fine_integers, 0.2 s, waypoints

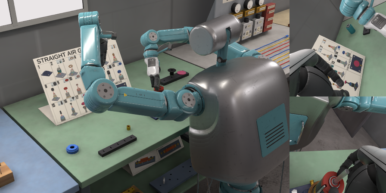R 416 99 123, -11 -14 -98, -66 75 -3, 14, tips 17 26 107, 18 66 108, 7 45 63. L 490 329 293, 0 0 -100, -71 71 0, 3, tips 15 -34 124, 16 -60 126, 6 -44 74. Base. Camera -641 1066 861, 67 -57 -48, -65 -76 -1
41556,9862,12344,10469,-27962,1391,1426,1739,2650,10697,1819,6648,10831,659,4502,6315,48987,32929,29259,-11994,28989,52,286,1531,-3408,12426,1614,-5985,12584,637,-4403,7417,0,0,0

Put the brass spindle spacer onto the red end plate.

41556,9863,13544,10466,-27962,1388,3132,1539,1450,10997,1519,8049,11031,658,4439,6829,48998,32903,29273,-11993,28989,52,323,1515,-3409,12425,1608,-5988,12582,602,-4413,7438,-6,-7,1
